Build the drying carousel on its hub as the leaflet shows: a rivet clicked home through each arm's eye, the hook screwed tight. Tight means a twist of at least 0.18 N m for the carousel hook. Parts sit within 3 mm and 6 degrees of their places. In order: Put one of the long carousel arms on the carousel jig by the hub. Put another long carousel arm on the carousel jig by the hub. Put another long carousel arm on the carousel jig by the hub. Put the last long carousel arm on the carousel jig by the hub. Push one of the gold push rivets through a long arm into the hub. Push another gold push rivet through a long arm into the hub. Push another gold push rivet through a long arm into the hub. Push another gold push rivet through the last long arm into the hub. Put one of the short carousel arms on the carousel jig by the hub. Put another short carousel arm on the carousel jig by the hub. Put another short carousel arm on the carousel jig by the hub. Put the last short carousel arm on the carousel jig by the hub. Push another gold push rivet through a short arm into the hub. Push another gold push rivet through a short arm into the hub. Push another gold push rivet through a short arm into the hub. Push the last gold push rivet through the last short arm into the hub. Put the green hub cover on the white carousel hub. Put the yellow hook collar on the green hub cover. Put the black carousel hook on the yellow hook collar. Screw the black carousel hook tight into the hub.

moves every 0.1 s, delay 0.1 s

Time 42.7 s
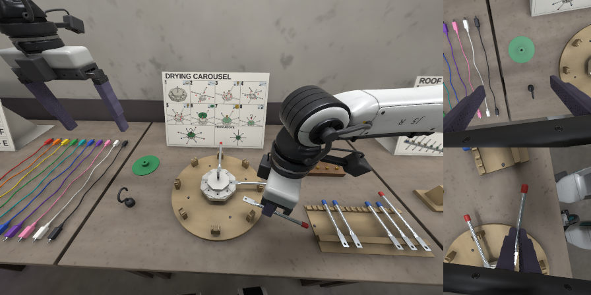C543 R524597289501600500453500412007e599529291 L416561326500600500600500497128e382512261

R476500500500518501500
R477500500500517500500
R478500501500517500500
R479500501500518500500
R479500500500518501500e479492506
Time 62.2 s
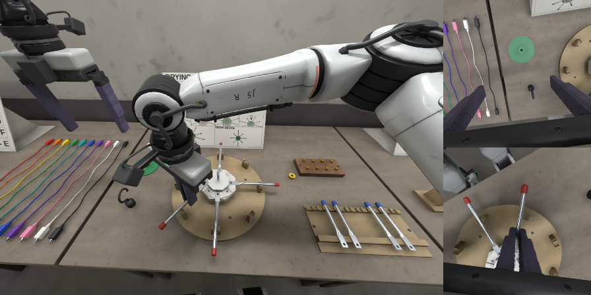C543 R476596295501600500422501563007e550519300 L416562326500600500600500497128e382512261

R492501518501517501500
R495500518501517501500
R495500518500518500500
R495501517500518500500
R496502516500518500500
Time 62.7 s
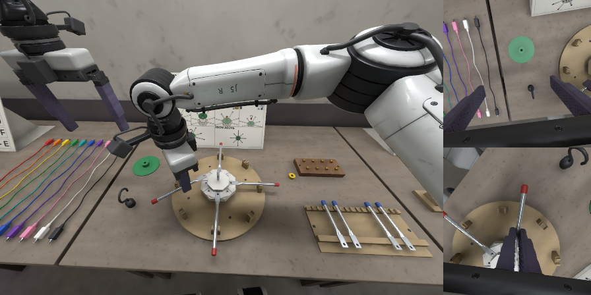C543 R472596304500600500448500586007e546520300 L416562326500600500600500497128e382512261

R497503515500518500500
R497504514500518500500
R497505513501518500500
R498506511501518500500
R499509506500518500500e497498499
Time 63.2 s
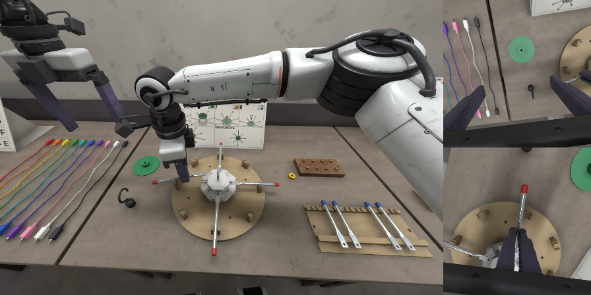C543 R470598312501600500480500598007e543521300 L416562326500600500600500497128e382512261

R499511502500516501500e494485494
R500509501501510500500e494484493
R500505501e497494497
R500504500e499500500
R500504500
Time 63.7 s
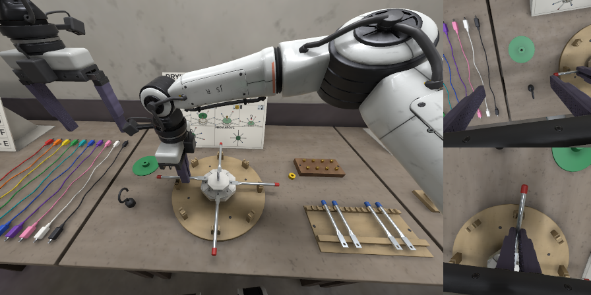C543 R469603314501600500503499600007e540517298 L416562326500600500600500497128e382512261

hold
hold
hold
R500501500
R501503499
R501504499
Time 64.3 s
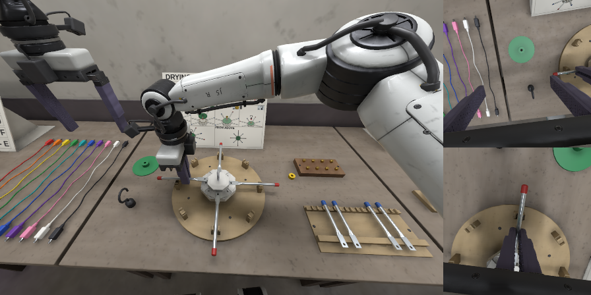C543 R469604314501600500503500600007e540518298 L416562326500600500600500497128e382512261

R501504499e500498499
Re499497499
R500502499
hold
hold
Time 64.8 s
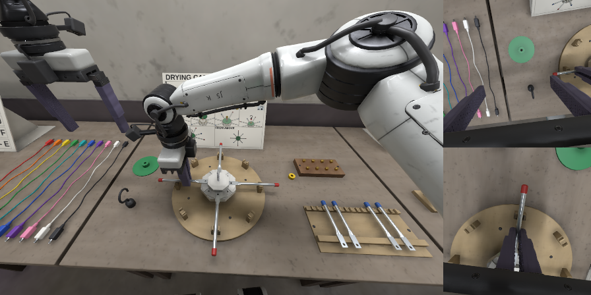C543 R469606314501600500503500600007e540517298 L416562326500600500600500497128e382512261

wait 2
R500500501
R501500502
R501501501
R501501500
R500501500
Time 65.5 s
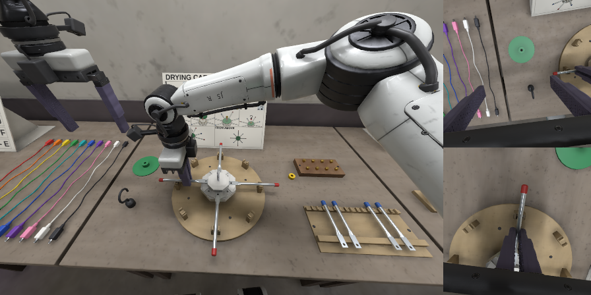C543 R470607314501600500503500600007e540518298 L416562326500600500600500497128e382512261

R500501500
hold
R500501500
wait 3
R499501499
hold
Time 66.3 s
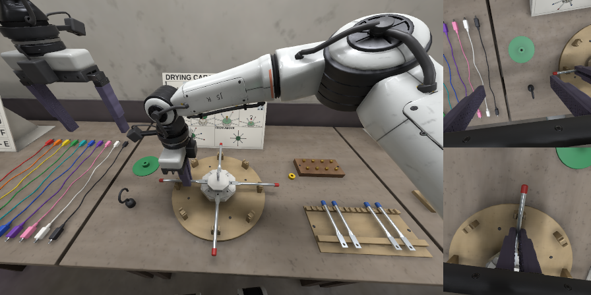C543 R470607314501600500503500600007e540518298 L416562326500600500600500497128e382512261

R500501499
hold
hold
R500500500
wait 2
R500500500500500500515
R500500500500500500512
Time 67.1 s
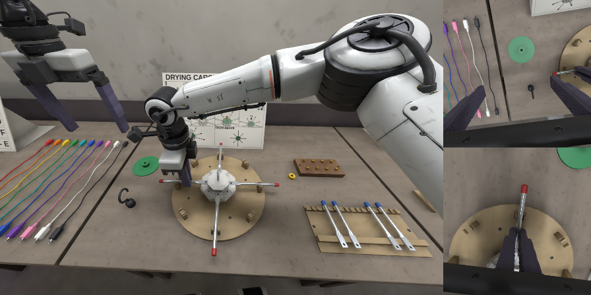C543 R470607314500600500503500600007e540518298 L416562326500600500600500497128e382512261

hold
hold
hold
hold
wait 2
R500490500
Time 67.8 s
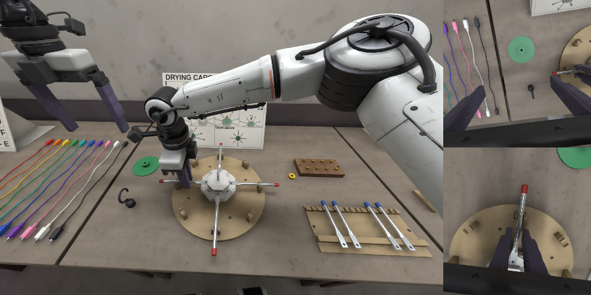C543 R470607314500600500503500600019e540518298 L416562326500600500600500497128e382512261

R500481501
R501477506500497500500
R504479512499493500500
R509485521499489500500
R513492528500487500500
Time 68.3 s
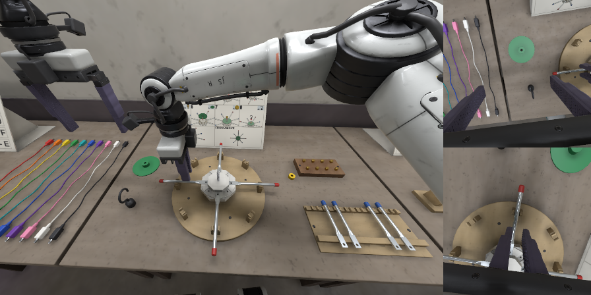C543 R470598316501600500498500600019e541515297 L416562326500600500600500497128e382512261

R517497531500485500500
R521500530500485500500
R530501524501485500500
R539501516501485500500
R544500510500485500500
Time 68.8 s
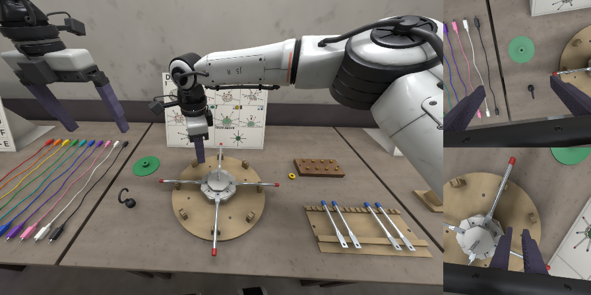C543 R482596331500600500471500596019e549518300 L416562326500600500600500497128e382512261

R546499507500485500500
R548499504500485500500
R549500503500485500500
R549502501500485499500e540499491
R548503500500485499500e538499489
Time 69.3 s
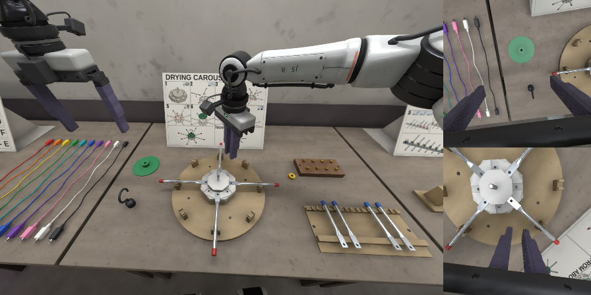C543 R507596335499600500445499583019e572518299 L416562326500600500600500497128e382512261

R548502499499485499500
R549500498499485500500
R549500496500485500500
R547500495500485499500
R546501496500485499500
